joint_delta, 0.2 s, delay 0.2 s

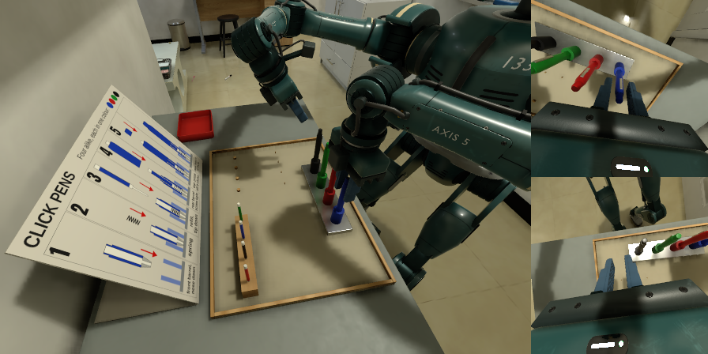R joints 105 45 -96 90 -50 109 -112, 395 -205 179, -51 15 -85, 29 96 -1, 20. L joints 98 16 -88 92 97 -94 61, 440 9 126, 1 0 -100, 26 97 0, 27. Torso joints 255. Base. Camera 737 210 503, -34 -61 -72, -85 52 -3

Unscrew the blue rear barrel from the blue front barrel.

R499500499500499499499500 L477500495507474510197500 T501 B500500500
